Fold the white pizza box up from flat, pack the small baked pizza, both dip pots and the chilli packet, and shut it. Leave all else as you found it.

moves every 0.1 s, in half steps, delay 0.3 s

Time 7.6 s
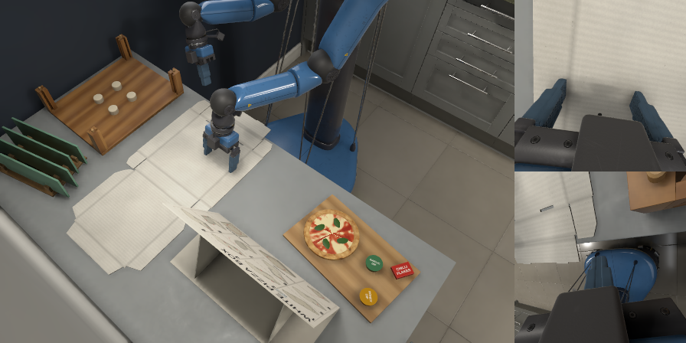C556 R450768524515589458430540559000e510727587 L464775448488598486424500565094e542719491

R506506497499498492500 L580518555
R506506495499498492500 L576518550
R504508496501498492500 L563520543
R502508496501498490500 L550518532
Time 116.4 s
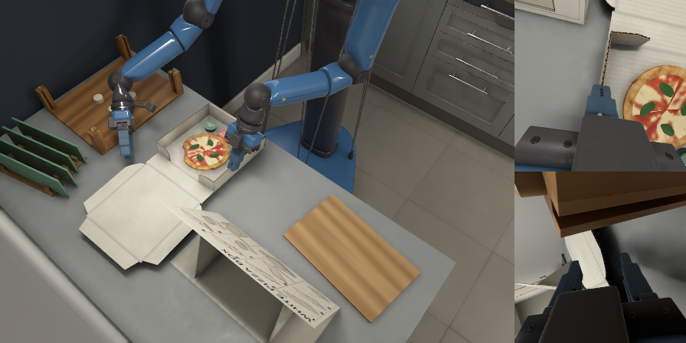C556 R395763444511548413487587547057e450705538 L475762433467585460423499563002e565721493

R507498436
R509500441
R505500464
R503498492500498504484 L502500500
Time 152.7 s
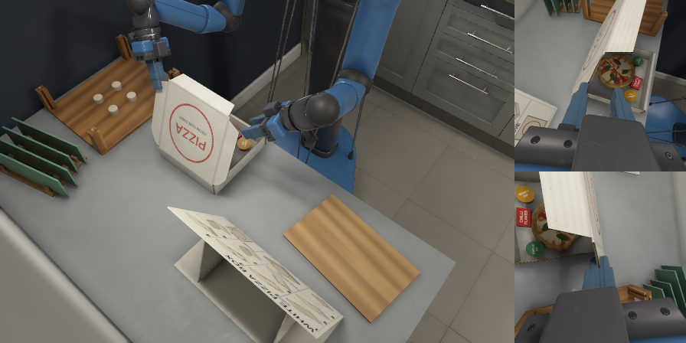C556 R424721473512581443444458429002e469717549 L488715430430566526549518585034e562718474

L465524507484502495500
L459532513494500498500
L459534515498500500466
L475520510
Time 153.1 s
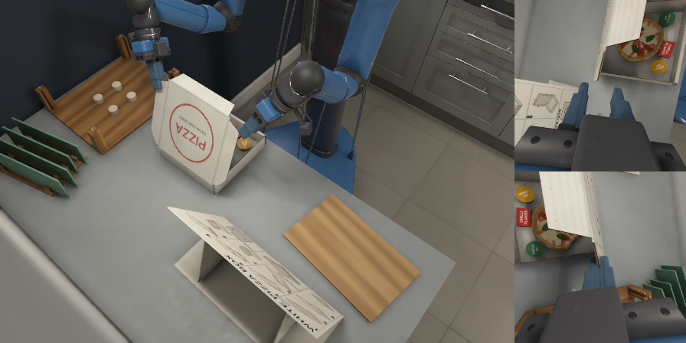C556 R425720473512581443444458429002e469717549 L486715428441581501557541571034e558718476

L492506503
hold
hold
hold
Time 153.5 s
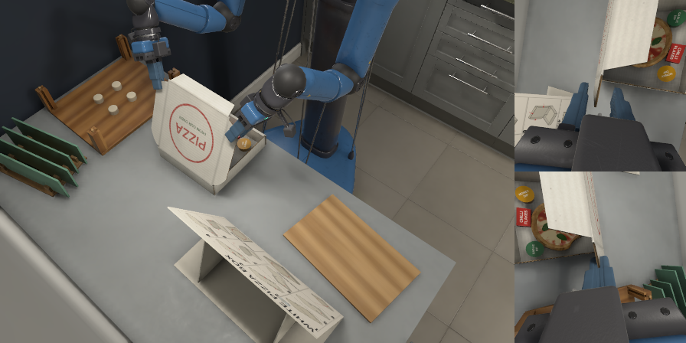C556 R424721473512581443444458429002e469717549 L478721430442581499558542570034e557718479

hold
hold
hold
hold
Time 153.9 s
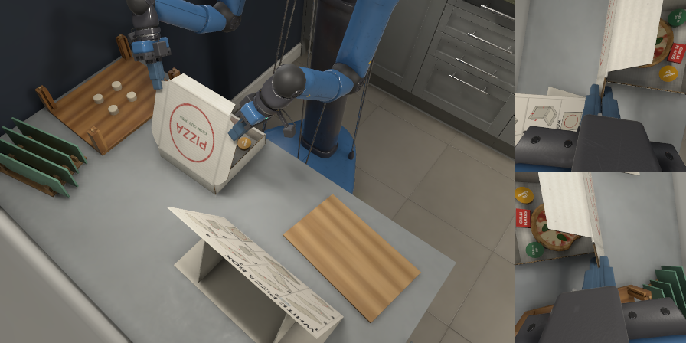C556 R425721473512581443444458429002e469717549 L478721430442581499558542570005e557718479

R507504507491520493500 L505504506505480508500
R515508513483542489500 L509508513509460517500
R519508518481550486500 L512510519510454521500
R519508516481550484500 L510510521510452523500
R517510511479550484500 L508512519512450523500
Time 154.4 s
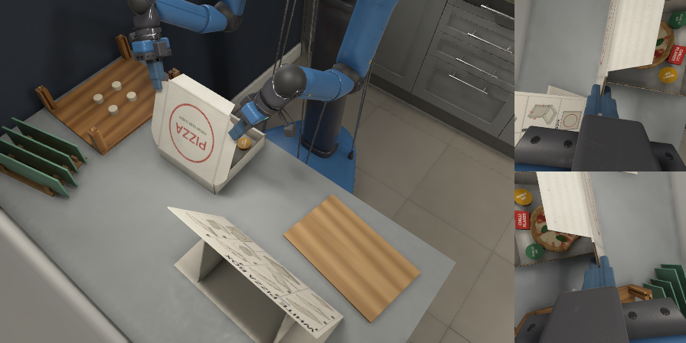C556 R425721473510579440439457433002e472718551 L478722430440580496552543574002e559719481

R517510507479550482500 L504512518512450523500
R517510507479550482500 L504512518512450523500
R518510505479550482500 L502512518514452525500
R518510505477548482500 L502512520514452525500
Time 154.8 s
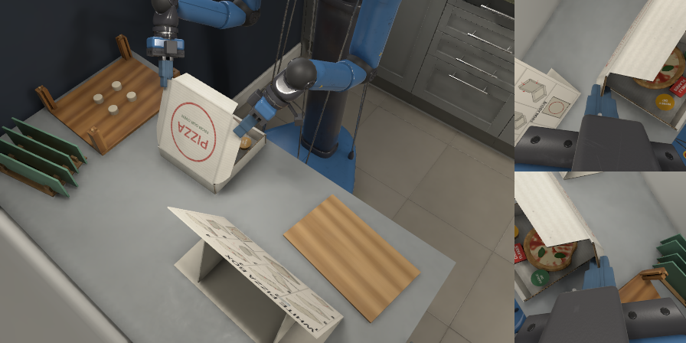C556 R429723477493569428416458467002e487721563 L480724434431569479516542589002e571722495

R518510503478548480500 L500512520514452525500
R518510501478548480500 L499510518514452525500
R518510501478546480500 L499510518516454525500
R518508501478546480500 L497510518516454525500
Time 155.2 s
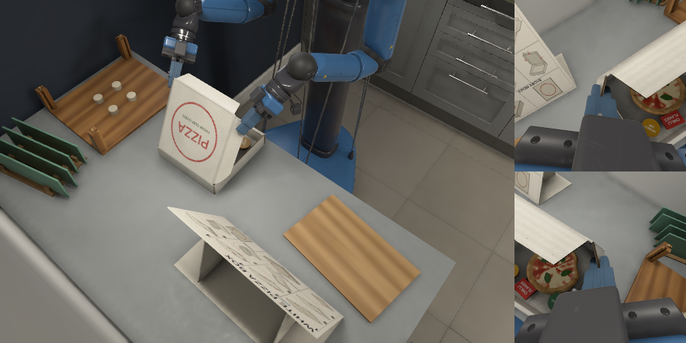C556 R432725478474558423406467507002e500721575 L481726438430559459474533591002e583721504

R516508499478546480500 L497510516516454527500
R516508497478544478500 L495510516516456527500
R516508497476542480500 L495510516514456527500
R516514503475536486500 L499516518510464527500
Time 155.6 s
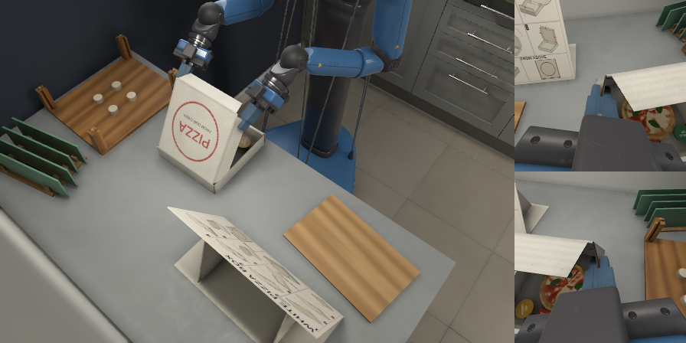C556 R436727479454550427412486545002e505719587 L481728442438551441439515577002e589720503

R517520509477526492500 L504522518502474526500
R517522513480514500500 L510524519494486520500
R515520513488504505500 L511522517493496511500
R509512507494500503500 L507514509496500506500
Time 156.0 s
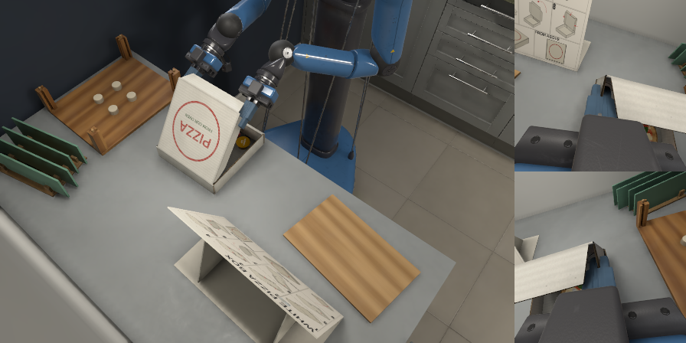C556 R439729479438544435430508571002e501718592 L480730445449544427417493555002e588721500

hold
R502500498
hold
R502504500500500500500 L502506502500498500500
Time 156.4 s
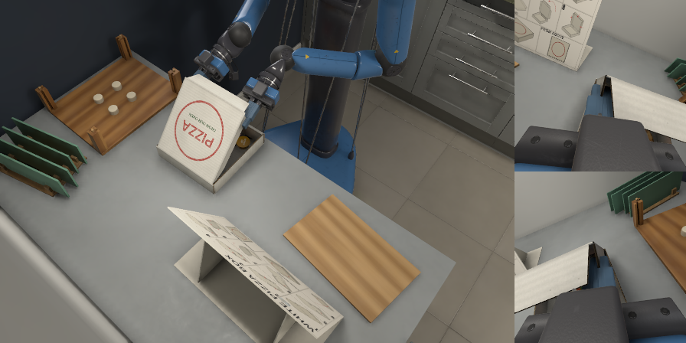C556 R442733482433534434434514574002e500716598 L482734448448534422415487551002e592720499

R507518509491502507500 L507520509491498507500
R515534517483502515500 L515536517483498515500
R518542522478500518500 L518544522478500518500
R516544521478500518500 L518546520478500518500
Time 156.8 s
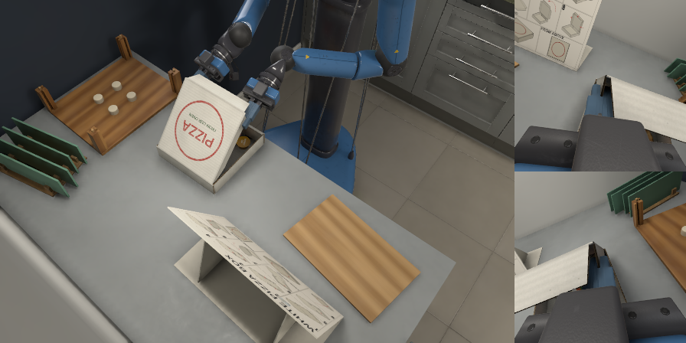C556 R442734482433534434434514574002e500716598 L483734448448534421415487550002e593720499

R515540517481500514500 L515542517481500516500
R511534511483500511500 L511534513485500513500
R506524504489500507500 L505524508491500509500
R502510502496500504500
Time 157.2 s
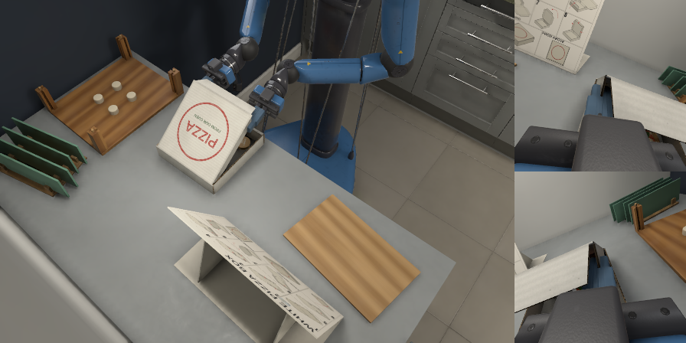C556 R445742486430513430432516571002e498714604 L486742452445514418417484553002e597719496

hold
hold
hold
R498498500509494509522 L502502498493508487522
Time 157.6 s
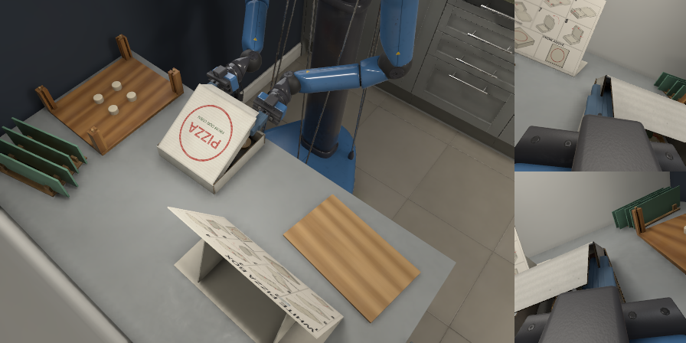C556 R447747488430502429430518569002e496715603 L488747454444502417418483554002e595719496

R494498503516486519500 L506502497484514477500
R494498503520482524500 L506502497482516474500
R497500508522484522500 L510504499486516475500
R512510527524492504500 L523510516500510476500
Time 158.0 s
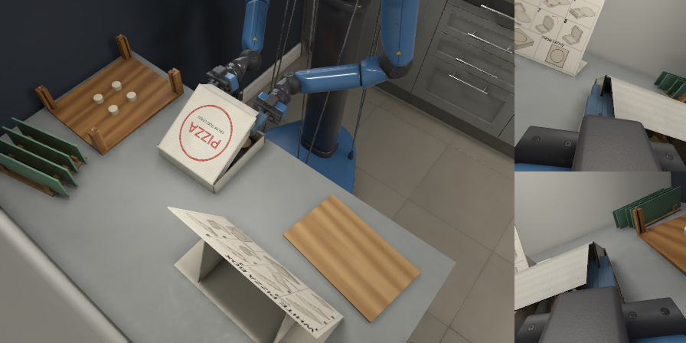C556 R447747488431502428429514569002e497714603 L488747454443502418419487557002e596719496

R530520547525498488500 L535516537516504479500
R528520546526500482500 L541516534528500478500
R511514535524500482500 L543510514534498473500
R500506520517500483500 L538502501532500473500
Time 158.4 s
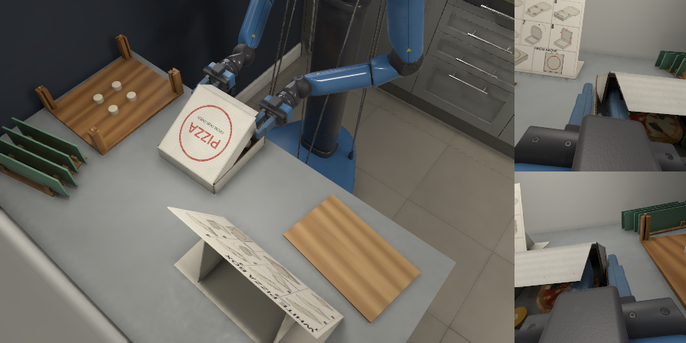C556 R447748491439507421421494561024e505712607 L491749455435507424425507565024e604717496

R495500510513500489500 L529496492526502476500
R492498505511500493500 L521494488520502480500
R492500505509500493500 L517494487518502479500
R491500507509500491500 L513488491514504479506
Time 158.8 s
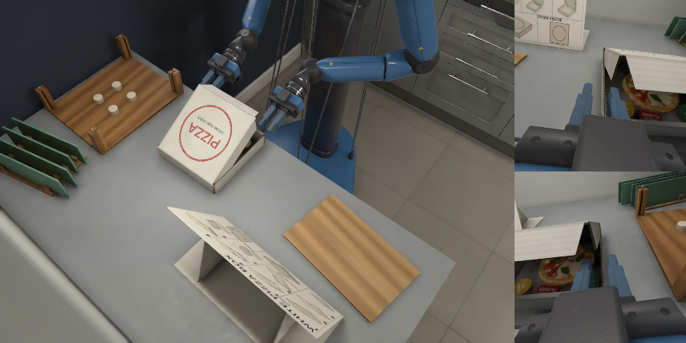C556 R450751499441528424420495560024e507707615 L500751459439535429426506567024e614713494

R491500507511500491500 L506478497506510478500
R494498505511500493500 L502474498500514478500
R494498505509500493500 L502476496498514478500
R487500507511500491500 L500468496494520471500
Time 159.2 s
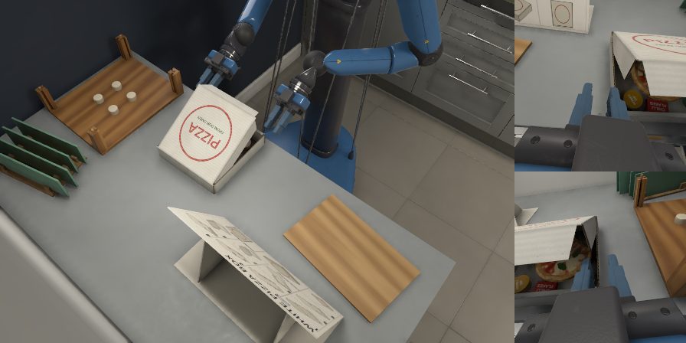C556 R449751500443537426420496560024e512707614 L504749457445554437429508570024e616712501

R481500510517502487500 L496452500489530459500
R467498511520504482476 L488446505486536455500
R449500510522506476500 L477452512484540454500
R433502486526506474500 L464466523482542456500
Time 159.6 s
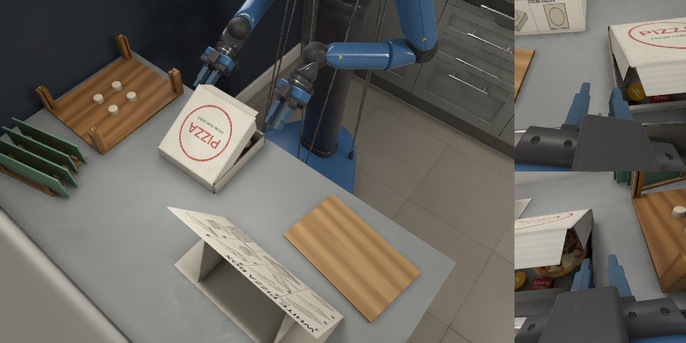C556 R447751502446546430420496559024e517707611 L504743456448563443441522578030e613713505

R418502451526504474500 L451482536479542458500
R408502422526504476500 L438494545477544462500
R409502410528502478500 L429502552477544464500
R418502403526500478500 L429506558477546466500
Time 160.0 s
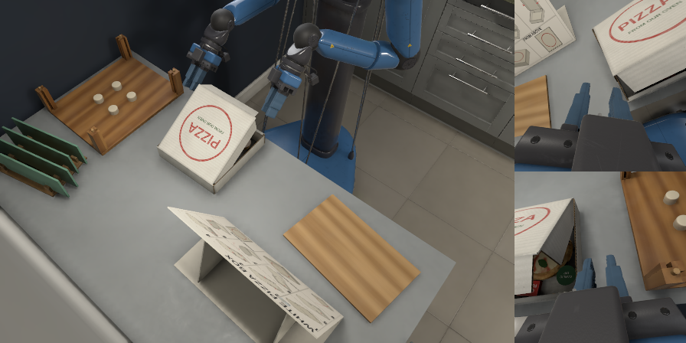C556 R436751502452565441422499562012e518713596 L500732460455573449477546586030e600718502

R426502402524500478500 L429506560477546466500
R448504399520500480500 L439504553480540470500
R477510392516500477500 L455502538486530479500
R506518384512500475500 L474502522491518487500
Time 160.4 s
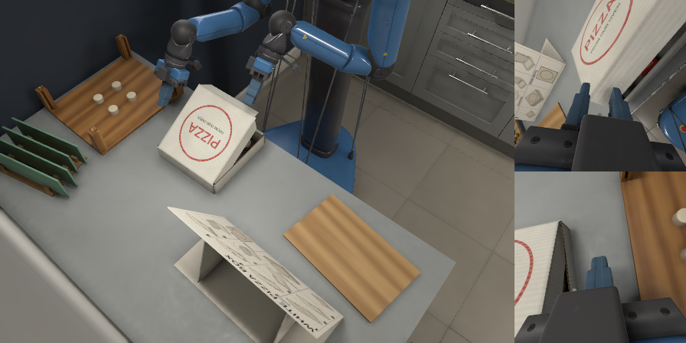C556 R416752483465582456422500563000e491722566 L485732471459576450521562576030e582721497

R530522380508498475500
R548528384506498474500 L500500502500502500500
R557532390504498474500
R562536411502496476500
